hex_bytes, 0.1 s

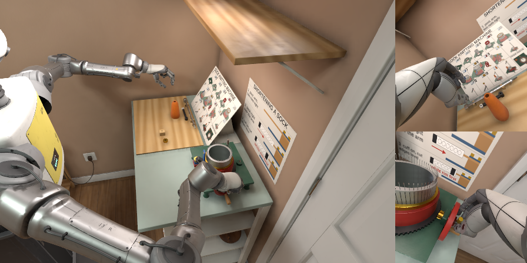R 157 798 563, 6 98 20, 97 -11 23, 23, tips 15 32 135, 26 71 135, 7 70 135, -11 44 70. L -143 681 1181, 41 91 10, -88 42 -21, 30, tips 15 -28 134, 26 -74 136, 7 -74 135, -11 -44 71. Base. Camera 898, 3 66 75, 100 -4 0

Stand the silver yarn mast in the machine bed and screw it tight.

80580D78B800800800C84800800800800800800800800800800800800800800800800800800B52800800800800800800800800800800800800800800800
